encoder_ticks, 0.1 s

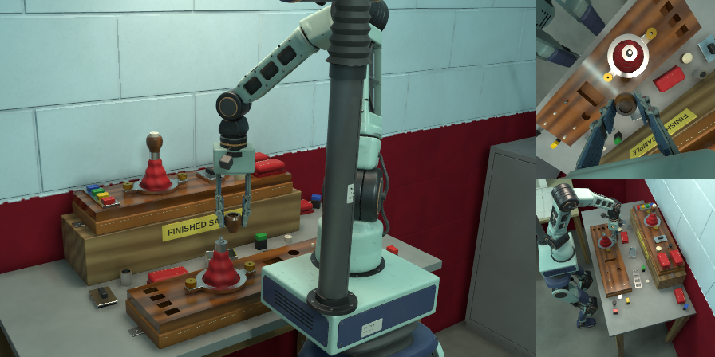R joints 51 21 68 128 -28 47 -116, 383 54 189, 1 0 -100, 47 88 0, 42. Torso joints 399. Base. Camera -784 778 751, 77 -55 -32, -57 -82 3
2630,2290,2824,3503,1729,2583,725,42,399,0,0,2048

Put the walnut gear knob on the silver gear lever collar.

2740,2265,3016,3523,1767,2632,547,34,398,0,0,2048
